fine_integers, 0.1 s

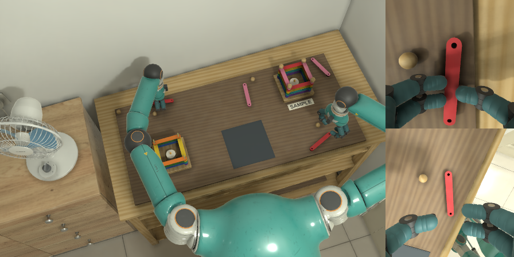R 412 -344 133, 0 0 -100, -84 -54 0, 27, tips 0 -22 130, 12 21 131, -12 22 131. L 675 293 20, 0 1 -100, 100 0 0, 9, tips 0 15 129, 12 -11 131, -12 -11 131. Base. Camera -195 144 1585, 42 2 -91, -11 -99 -7
41170,-34410,13291,-27539,15082,89,2685,0,-2236,12981,1151,2147,13071,-1151,2172,13081,67535,29262,2035,-22121,-22228,-83,930,0,1515,12893,1152,-1133,13083,-1151,-1118,13078,0,0,0

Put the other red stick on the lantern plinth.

41050,-34593,8491,-27514,15068,-40,2730,0,-2263,12985,1151,2157,13063,-1152,2183,13073,66251,29461,4235,-22978,-21343,-86,0,0,1237,12744,1152,-917,13008,-1151,-916,13000,4,5,-3
